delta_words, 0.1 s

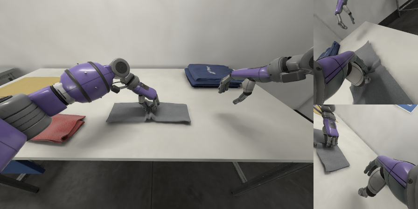R 281 236 336, -6 99 13, -42 -14 90, 50, tips 15 14 124, 21 79 125, 4 79 125, -13 80 122. L -37 346 375, 2 100 2, -100 2 0, 10, tips 16 -36 123, 21 -62 125, 4 -62 124, -12 -58 122. Base. Head 0 40. Camera 1169, 0 64 76, 100 0 0

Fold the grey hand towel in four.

R right 0 open 1t500500500i500500500m500500500r500499500 L up 16 near 1 tipaway 0 close 10t501484494i500511497m500505498r499500500 B500500500
